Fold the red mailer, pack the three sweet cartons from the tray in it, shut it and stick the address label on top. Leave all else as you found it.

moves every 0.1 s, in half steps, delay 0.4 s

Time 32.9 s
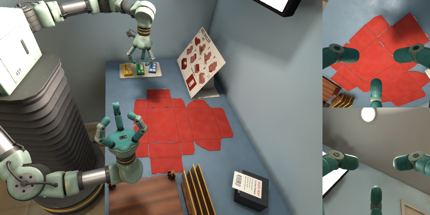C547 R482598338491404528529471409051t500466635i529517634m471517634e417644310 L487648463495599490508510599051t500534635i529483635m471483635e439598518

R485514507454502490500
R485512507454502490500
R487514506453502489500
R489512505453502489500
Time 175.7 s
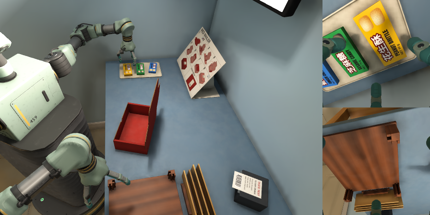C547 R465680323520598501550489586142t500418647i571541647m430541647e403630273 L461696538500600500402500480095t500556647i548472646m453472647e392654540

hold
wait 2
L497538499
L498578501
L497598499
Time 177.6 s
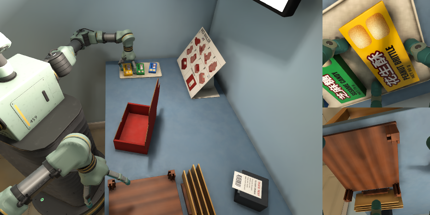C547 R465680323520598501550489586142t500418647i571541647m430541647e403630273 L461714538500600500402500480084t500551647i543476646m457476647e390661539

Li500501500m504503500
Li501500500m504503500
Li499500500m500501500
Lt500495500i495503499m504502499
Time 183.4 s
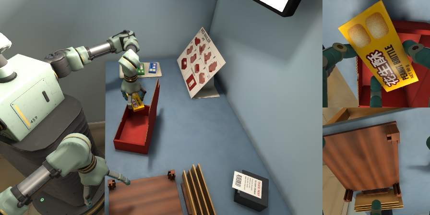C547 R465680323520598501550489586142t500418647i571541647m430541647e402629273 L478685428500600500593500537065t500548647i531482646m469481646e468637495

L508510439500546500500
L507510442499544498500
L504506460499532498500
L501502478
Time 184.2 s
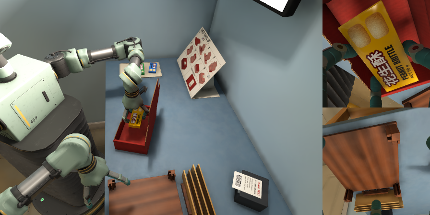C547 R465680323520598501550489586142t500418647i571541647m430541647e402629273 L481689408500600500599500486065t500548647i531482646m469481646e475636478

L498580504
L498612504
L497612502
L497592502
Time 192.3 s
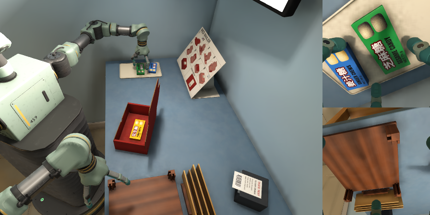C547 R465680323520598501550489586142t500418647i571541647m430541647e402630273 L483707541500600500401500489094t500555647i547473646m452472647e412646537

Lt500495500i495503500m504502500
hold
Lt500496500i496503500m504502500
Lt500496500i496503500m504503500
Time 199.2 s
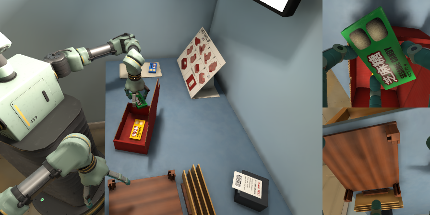C547 R465680323520598501550489586142t500418647i571541647m430541647e403630273 L482685432500600500590500543061t500546646i530481645m471481646e465642500

L497510434499548498500i500508499m503509498
L497512434500548500500
L498512438500544500500
L499506456500532500500
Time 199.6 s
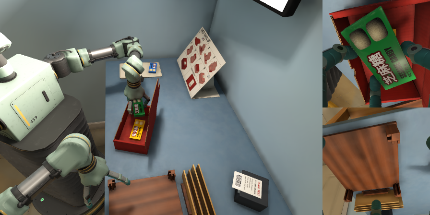C547 R465680323520598501550489586142t500418647i571541647m430541647e403630273 L482686419500600500599500513061t500546646i530481645m471481646e472641487

L498502478
hold
hold
hold
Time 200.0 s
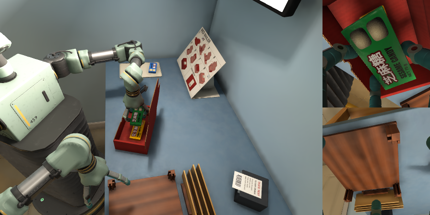C547 R465680323520598501550489586142t500418647i571541647m430541647e403630273 L482688410500600500599500489061t500546646i530482645m471481645e475641480

hold
hold
L495532503500498500500
L491566505500496500500
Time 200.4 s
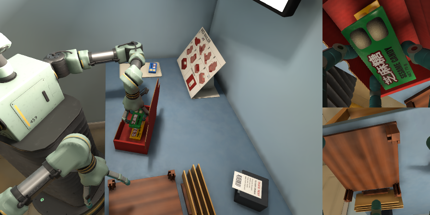C547 R464680323520598501550489586142t500418647i571541647m430541647e403630273 L482689408500600500599500484061t500546646i530482645m471481645e476641477

L491592505
L495590503
L497574502
L497554502t500490499i499504500m502505499
L497530502t500497500i500502500m500502500
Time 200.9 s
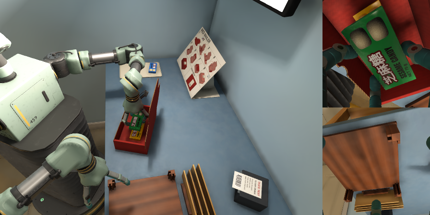C547 R464680323520598501550489586142t500418647i571541647m430541647e403630273 L481698408500600500599500486061t500546646i530482645m471481645e476647478

L498512501t500501500i501500500m499500500
Lt500502500i502499500m498499500
Lt500503500i503498500m497499500
Lt500503500i504498500m496498500
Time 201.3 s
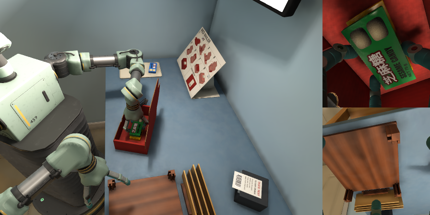C547 R465680323520598501550489586142t500418647i571541647m430541647e403630273 L481708409500600500599500486061t500546647i530482645m472481645e475653478

Lt500509500i513493501m485493501
Lt500506500
L497498499t500502500i510495501
Lt500497500i505498500m495498500
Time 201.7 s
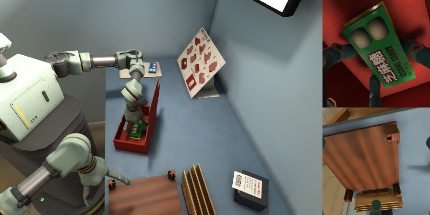C547 R464680323520598501550489586142t500418647i571541647m430541647e403630273 L481709409500600500599500486068t500550647i533480645m469480646e475654479

L497492499
L498462501
L498426501m499500500
L498398501
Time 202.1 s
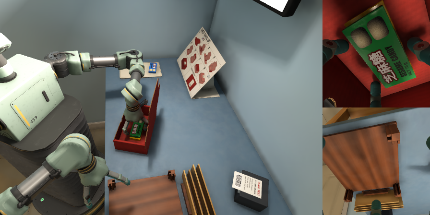C547 R464680323520598501550489586142t500418647i571541647m430541647e403630273 L481709408500600500599500486090t500555647i545474647m456473647e475654479

L498396504500498500500t500502500i502499500m497499500
L500426523500484500500
L505462546500470500500i502499500
L506490564500458500500
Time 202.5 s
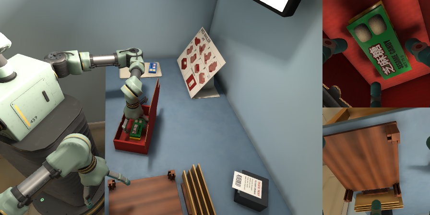C547 R465680323520598501550489586142t500418647i571541647m430541647e403630273 L481700409500600500599500486090t500553647i546474647m455473647e476648478

L509498569500454500500
L508502570500454500500
L509502569500454500500
L509500569500454500500
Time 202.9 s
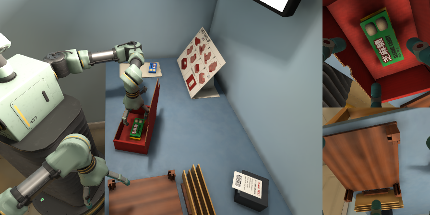C547 R464680323520598502550489586142t500418647i571541647m430541647e403630273 L482691413500600500600500497094t500555647i547473647m452472647e475643481

L509500569502452499500
L508500570502452499500
L508500570500452500500
L509500569500454500500
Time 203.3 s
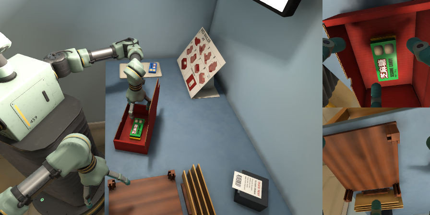C547 R465680323520598501550489586142t500418647i571541647m430541647e403630273 L484692425500600499597500524094t500555647i547473646m452472647e470645492

L509500569500454500500
L509500569500454500500
L509500569500454500500
L508500568500454500500
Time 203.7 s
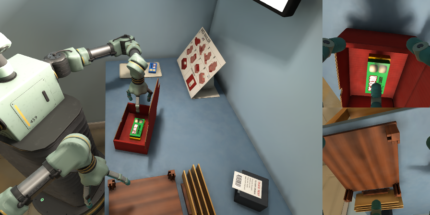C547 R465680323520598501550489586142t500418647i571541647m430541647e403630273 L486692439500600499585500553094t500555647i547473646m452472647e462646504

L508500568500454500500
L508500568500454500500
L508500570503454501500
L509500569502454499500
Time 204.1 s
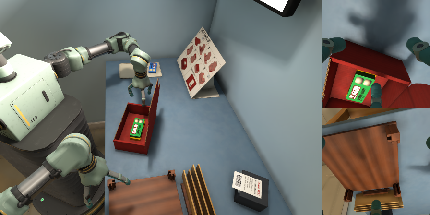C547 R465680323520598501550489586142t500418647i571541647m430541647e403630273 L489692450500600499567500574094t500555647i547473646m452472647e455647512

L509498569500452500500
L508498568500452500500
L507500569500454500500
L507500569502454499500
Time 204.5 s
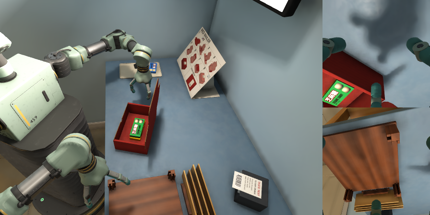C547 R465680323520598501550489586142t500418647i571541647m430541647e403630273 L490693461500600500547500588094t500555647i547473646m452472647e450647517

L508500568500454500500
L508500568500454500500
L508500568500454500500
L508500568502454499500
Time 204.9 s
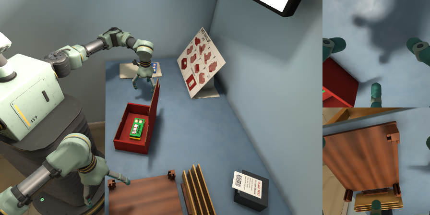C547 R465680323520598501550489586142t500418647i571541647m430541647e403630273 L492693473500600500521500598094t500555647i547473646m452472647e444647522

L509498569502452499500
L509500569500454500500
L509500569500454500500
L508500568500454500500
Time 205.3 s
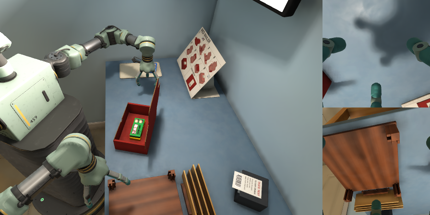C547 R465680323520598501550489586142t500418647i571541647m430541647e403630273 L494694485500600499493501600094t500555647i547473646m452472647e439646526

L507498569502452499500
L507498569502452499500
L508498568502454499500
L508500568500454500500
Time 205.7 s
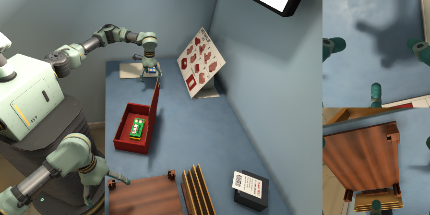C547 R465680323520598501550489586142t500418647i571541647m430541647e403630273 L497694498500600499463501593094t500555647i547473646m452472647e434646529

L508500568500454500500
L507500569500454500500
L508498568502454499500
L508498568502454499500
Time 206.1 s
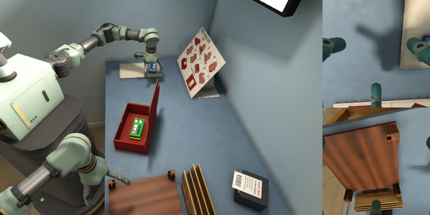C547 R465680323520598501550489586142t500418647i571541647m430541647e403630273 L499695509500600500441500581094t500555647i547473646m452472647e432645530

L508500568500454500500
L508500568500454500500
L509500569500452500500
L509498569502452499500
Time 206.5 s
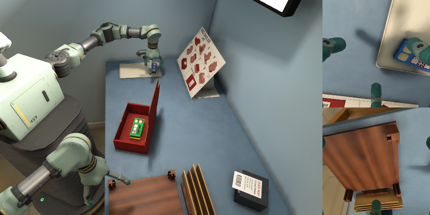C547 R465680323520598501550489586142t500418647i571541647m430541647e403630273 L501695521500600500421500562094t500555647i547473646m452472647e431645530

L508498568502452499500
L508498568502454499500
L508500563500456500500
L504498545500470500500
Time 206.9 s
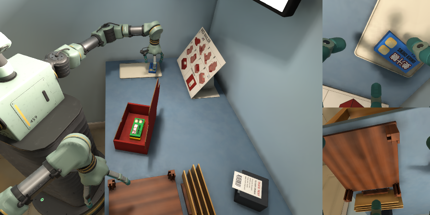C547 R465680323520598501550489586142t500418647i571541647m430541647e403630273 L503696534500600499406500534094t500555647i547473646m452472647e433646529

hold
L497496507502496499500
L497496499
hold
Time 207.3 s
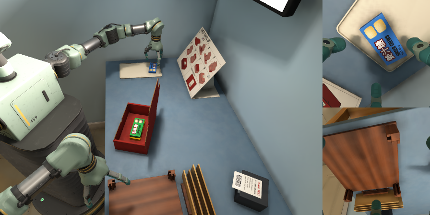C547 R465680323520598501550489586142t500418647i571541647m430541647e402630273 L505696545500600499400500509094t500555647i547473646m452472647e438646526

hold
hold
hold
hold
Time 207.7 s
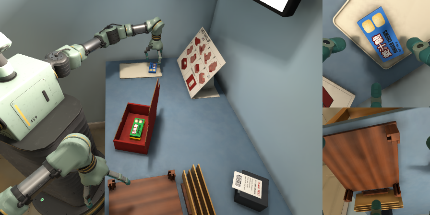C547 R464680323520598501550489586142t500418647i571541647m430541647e402630273 L505696546500600500400500507094t500555647i547473646m452472647e438646526

L496498498
hold
hold
L496496498
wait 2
L496538498
L496578498500498500500
L496598498
L497584499
L497550499
